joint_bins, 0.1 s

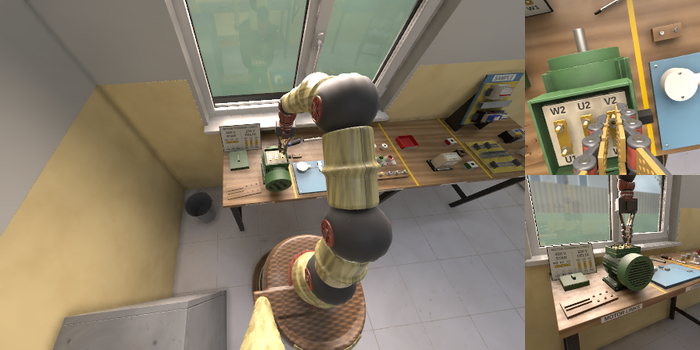R joints -1 19 28 85 0 48 -171, 632 12 216, -1 0 -100, -15 -99 0, 6. Torso joints 254. Camera 47 184 950, 51 -6 -86, -11 -99 0

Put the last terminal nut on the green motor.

128 128 128 128 128 127 128 0 128
